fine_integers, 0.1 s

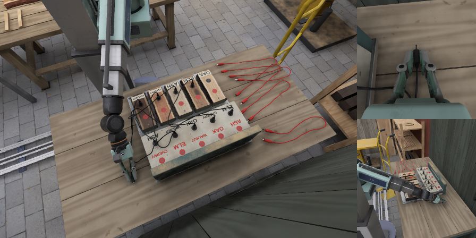R -1 -744 839, 16 -80 -58, -98 -20 0, 14. Base. Camera 183 -859 1606, 5 41 -91, 99 -13 -1
-71,-74400,83858,18290,-14991,9486,1434,0,0,0

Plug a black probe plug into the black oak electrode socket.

-102,-74416,83829,18289,-14989,9477,0,-4,-1,0
